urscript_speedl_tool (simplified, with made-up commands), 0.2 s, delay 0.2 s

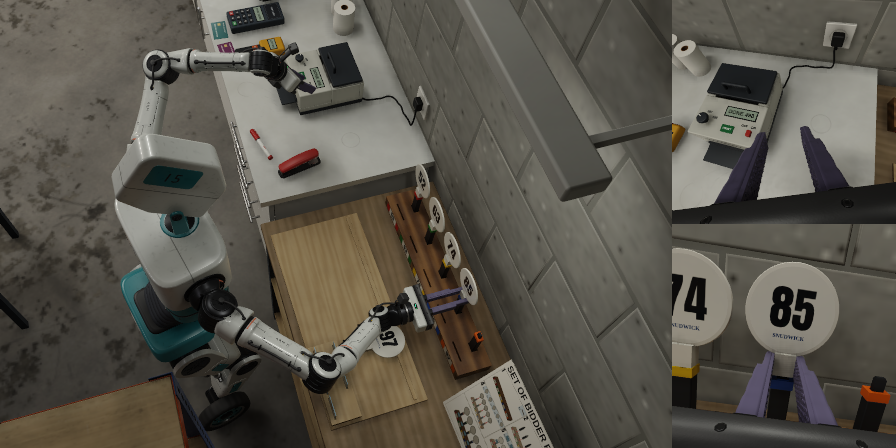R 450 1904 804, 96 0 30, 30 0 -96, 25. L -25 1699 1416, 48 79 39, 62 0 -78, 44. Base. Camera 2058, 4 88 48, 100 -4 0

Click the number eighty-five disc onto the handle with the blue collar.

right: speedl(in_tool([-0.048, 0.002, 0.001, 0.00, 0.00, 0.00]), a=5)
right: rq_move(253)
left: speedl(in_tool([0.000, 0.000, 0.000, 0.00, 0.00, 0.00]), a=5)
left: rq_move(167)
set_base([0.000, 0.000, 0.00])
